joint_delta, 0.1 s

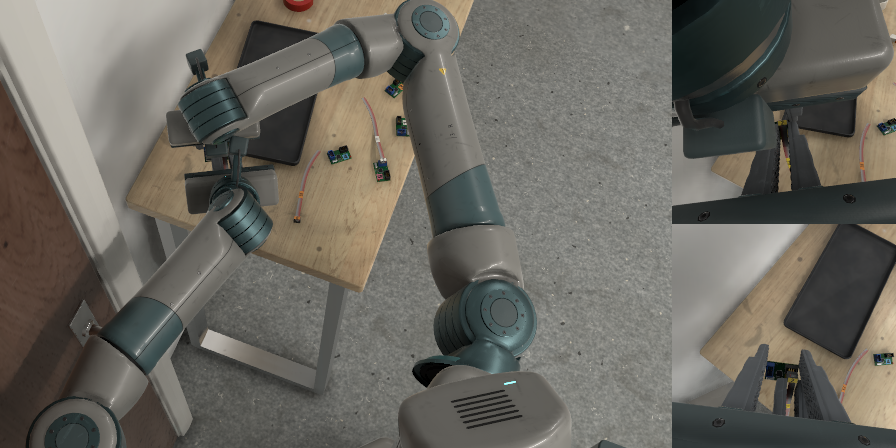R joints 103 63 -89 119 79 -108 -68, 554 -440 154, 20 -35 -91, -87 -50 0, 39. L joints 96 -15 -90 90 -127 57 -122, 525 -414 161, 40 -66 -63, -86 -50 -2, 11. Torso joints 623. Camera 193 192 1313, 10 -44 -89, -94 -34 7

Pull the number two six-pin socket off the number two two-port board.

R499501499501497502500463 L509514507530503512511489
